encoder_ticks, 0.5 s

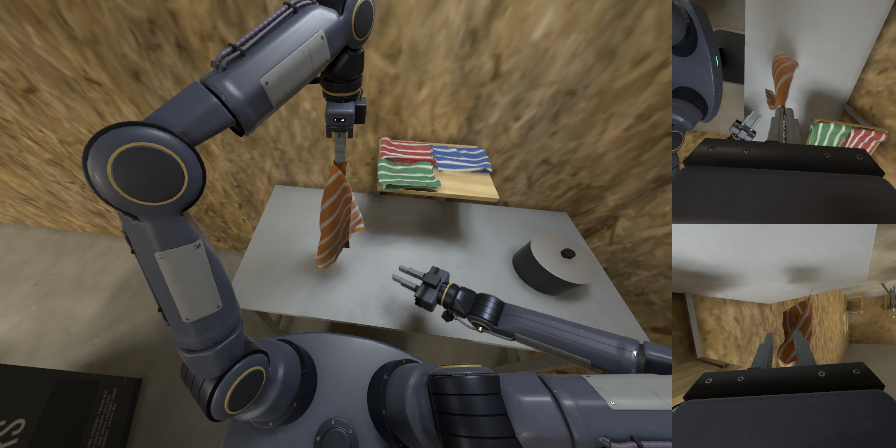R joints 80 52 51 138 66 17 -171, 362 -137 175, 50 80 -34, -85 53 0, 28. L joints -24 30 19 57 -26 107 -48, 457 58 501, 0 0 -100, 100 9 0, 2. Torso joints 583. Base. Head 8 52. Camera 47 9 790, 61 9 -79, 14 -99 0
2957,2642,2630,3614,2796,2241,98,28,1778,2390,2267,2691,1756,3265,1500,2,583,0,0,2048,2140,2639

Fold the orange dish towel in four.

2957,2642,2630,3614,2796,2241,98,28,1778,2390,2267,2691,1756,3265,1500,1,583,0,0,2048,2138,2639
